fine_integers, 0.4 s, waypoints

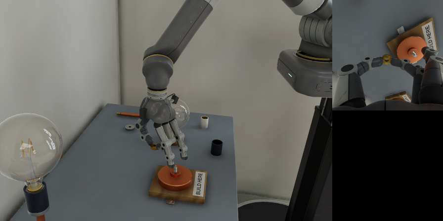R 593 209 109, 1 0 -100, -76 65 -1, 18, tips 0 -24 158, 30 97 175, 0 17 161, -30 96 175. Base. Camera 542 1070 656, 2 -90 -44, -100 -4 4
59340,20857,10885,-13203,28427,-64,1774,0,-2381,15850,3034,9707,17515,0,1724,16051,-3034,9577,17542,0,0,0

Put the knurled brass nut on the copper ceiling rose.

53397,25933,10576,-17270,26190,-38,326,0,-1690,15521,3034,9510,17642,0,732,15529,-3034,9474,17597,18,0,3
